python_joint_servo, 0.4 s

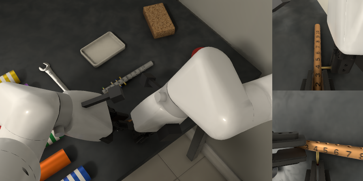R joints -7 29 33 123 20 15 14, 556 -56 35, 15 43 -89, -18 -87 -46, 3. L joints 26 45 -7 89 64 59 -122, 604 -21 42, -15 -71 -69, -98 20 0, 14. Camera 307 73 687, 47 -22 -86, -45 -89 -1
right.servo_j([-0.115, 0.508, 0.582, 2.147, 0.353, 0.258, 0.249])
right.gripper.move(0.003)
left.servo_j([0.449, 0.782, -0.128, 1.546, 1.117, 1.038, -2.131])
left.gripper.move(0.014)

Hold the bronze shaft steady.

right.servo_j([-0.108, 0.528, 0.563, 2.107, 0.337, 0.280, 0.251])
right.gripper.move(0.000)
left.servo_j([0.454, 0.780, -0.131, 1.547, 1.111, 1.032, -2.127])
left.gripper.move(0.000)
